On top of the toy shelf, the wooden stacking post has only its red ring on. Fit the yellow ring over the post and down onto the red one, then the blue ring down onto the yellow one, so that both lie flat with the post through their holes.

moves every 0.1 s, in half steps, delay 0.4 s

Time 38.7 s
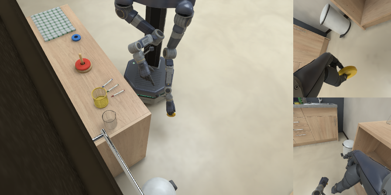C557 R522778469555583506502505400069t515489623i515604624m506543575r490540566l479539559e527765553 L571908471534594498507500600005t515467624i516440625m507455563r490457556l478459551e557802551

R500458502e498458498 L500456502e500458500
R500456502e500456498 L498454500e498458500
R497458504e500458498 L498458500e500458498
R497458504e498460498 L500458500e500460498
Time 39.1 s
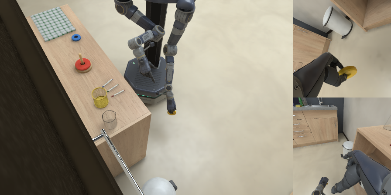C557 R522768469555583506502505400069t515489623i515604624m506543575r490540566l479539559e527753553 L571898471534594497507500600005t515467624i516440625m507455563r490457556l478459551e557791551

R500460502e498462498 L500460502e501460496
R500458502e498460498 L500456502e498458500
R500458502e498458498 L500456500e498458498
R500456502e498458498 L500456502e500458498
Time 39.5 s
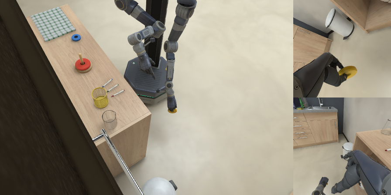C557 R522759469555583506502505400069t515489623i515604624m506543575r490540566l479539559e527744553 L571889471534594498507500600005t515467624i516440625m507455563r490457556l478459551e557782551

R500458502e498458498 L500458502e500458498
R498460502e500458498 L500458502e500458498
R498458502e500458498 L498456500e498458500
R500458502e498460498 L500456500e500460498
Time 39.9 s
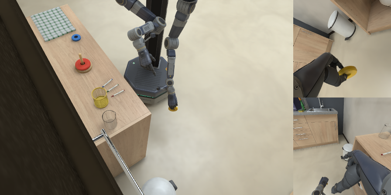C557 R522750469555583506502505400069t515489623i515604624m506543575r490540566l479539559e527735553 L571880471534594497507500600005t515467624i516440625m507455563r490457556l478459551e557773551

R499458504e498460498 L500458502e500460498
R497460504e498460500 L500462502e501458496
R498466502e498462500 L500466502e504458491
R500474502e498466502 L500470502e509460485
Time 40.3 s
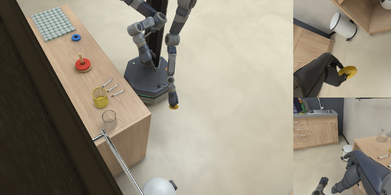C557 R522742469555583506502505400069t515489623i515604624m506543575r490540566l479539559e527729553 L571872471534594498507500600005t515467624i516440625m507455563r490457556l478459551e557767551

R500480502e498476502 L500478502e506472489
R499486504e498486498 L500486502e501484494
R499492504 L498492500500502500500
hold
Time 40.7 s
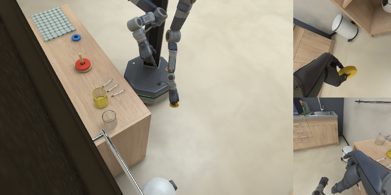C557 R522734469555583506502505400069t515489623i515604624m506543575r490540566l479539559e527720553 L571864471534594497507500600005t515467624i516440625m507455563r490457556l478459551e557758550

R498496502
L500498502
hold
hold
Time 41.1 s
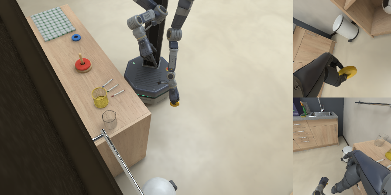C557 R522731469555583506502505400069t515489623i515604624m506543575r490540566l479539559e527717554 L571861470534594497508500600005t515467624i516440625m507455563r490457556l478459551e558754549

hold
hold
hold
hold
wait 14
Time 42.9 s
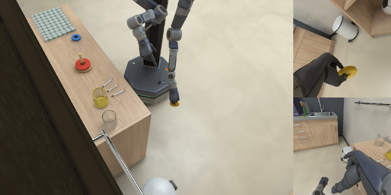C557 R522731469555583506502505400069t515489623i515604624m506543575r490540566l479539559e527717553 L571861471534594497508500600005t515467624i516440625m507455563r490457556l478459551e558754549

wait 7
Lt503480493l500499500
L498488502
L498470502
L498456502
L500452502
L499452504
L499452504500500498500e484496534
L499454506500500500500e507502540
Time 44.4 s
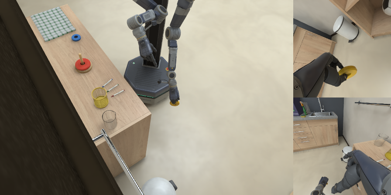C557 R522731469555583506502505400069t515489623i515604624m506543575r490540566l479539559e527717553 L570856470534594497507500600005t516467624i516440625m507455563r490457556l478458551e554754554

L497454508497502504500e530508546
L495452507495506505500e540508548
L493452505495508507500e531504540
L493452503495508507500e514500533
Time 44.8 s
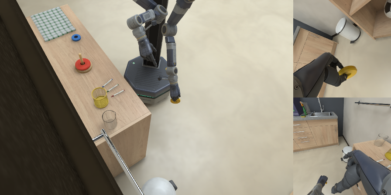C557 R522731469555583506502505400069t515489623i515604624m506543575r490540566l479539559e527717553 L570847471534594497507501600005t516467624i516440625m507455563r490457556l478458551e550753560

L493454505492510509500e498496530
L492456509492510511500e485492528
L496456509492512511500e469490523
L499456508490512510500e463488515
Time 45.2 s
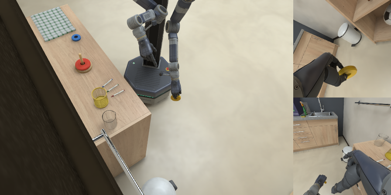C557 R522731469555583506502505400069t515489623i515604624m506543575r490540566l479539559e527717553 L569836471529595491512505599005t516467624i516440625m507455563r490457556l478458551e557754571

L497450508487514514500e461488511
L495446507485516516500e468488510
L493442507483520517500e474490507
L493438507480522521500e479492502
